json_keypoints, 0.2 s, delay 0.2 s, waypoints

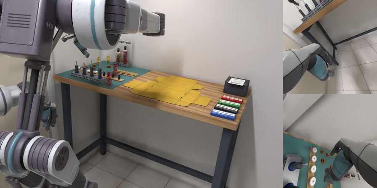R 718 148 973, 33 -35 -88, 78 62 5, 37, tips 23 20 142, 22 101 151, 8 54 93. L 274 169 688, 0 0 -100, -100 0 0, 20, tips 22 -38 153, 30 -78 154, 6 -78 154. Base. Camera -753 -479 1333, 92 16 -36, 19 -98 6
{"right": {"points": [677.7, 189.4, 1078.3, 695.4, 129.8, 971.7, 740.1, 165.5, 974.6], "thumb": [23.0, 20.0, 142.2], "index": [21.9, 101.0, 151.0], "middle": [8.1, 54.4, 92.9]}, "left": {"points": [273.5, 169.0, 808.1, 253.8, 169.2, 688.1, 293.4, 169.3, 688.1], "thumb": [21.5, -38.0, 153.3], "index": [29.7, -77.7, 154.4], "middle": [6.0, -78.4, 154.3]}, "base": [0.0, 0.0, 0.000]}

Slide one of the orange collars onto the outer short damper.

{"right": {"points": [740.7, 178.7, 1067.9, 739.4, 144.4, 950.9, 778.4, 163.9, 952.9], "thumb": [24.1, 30.2, 132.5], "index": [22.7, 93.4, 144.1], "middle": [8.1, 54.4, 92.8]}, "left": {"points": [272.8, 169.1, 808.6, 253.3, 169.0, 688.5, 293.5, 169.1, 688.7], "thumb": [21.7, -37.7, 153.4], "index": [29.7, -78.4, 154.5], "middle": [6.0, -78.8, 154.4]}, "base": [0.2, 0.1, 0.000]}
